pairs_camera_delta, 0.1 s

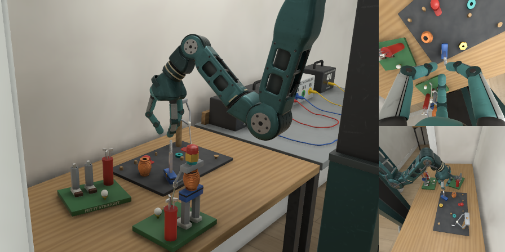R -60 10 1265, -3 94 33, 99 8 -14, 22, tips 0 -20 152, 16 9 152, -16 9 152. Camera 606, 2 -94 -34

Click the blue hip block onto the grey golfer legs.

position x=+9 y=+8 z=+5 rotation rx=+0.3 ry=+0.4 rz=-0.3 grip=+2 thumb thumb_x=+0 thumb_y=-1 thumb_z=+0 index index_x=+1 index_y=+0 index_z=+0 middle middle_x=-1 middle_y=+0 middle_z=+0
